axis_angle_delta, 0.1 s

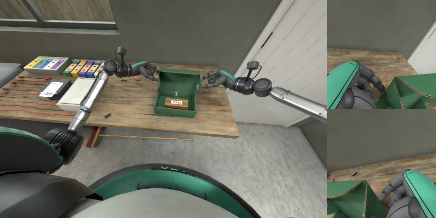R 523 -124 161, -2 87 -50, 100 2 0, 18, tips 14 23 124, 15 69 126, 6 43 74, -10 40 66, -22 39 60. L 541 107 159, -12 -86 -50, -99 13 1, 17, tips 14 -25 124, 16 -69 125, 6 -44 75, -10 -40 66, -21 -39 60. Base. Head 8 53. Camera 92 10 528, 56 8 -82, 14 -99 -1

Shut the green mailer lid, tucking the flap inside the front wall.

right position: 0.0 2.2 0.0; gripper: 1.7; thumb: 0.1 0.1 0.0; index: -0.1 0.0 0.0; middle: 0.0 0.0 -0.1; ring: 0.0 0.0 0.0; little: 0.0 0.0 0.0
left position: -0.3 -2.3 -0.1; rotation: -0.98 -0.03 0.19 0.1; gripper: 1.7; thumb: 0.0 0.0 0.0; index: 0.0 0.0 0.0; middle: 0.0 0.0 0.0; ring: 0.0 0.0 0.0; little: 0.0 0.0 0.0
base: 0.0 0.0 0.0
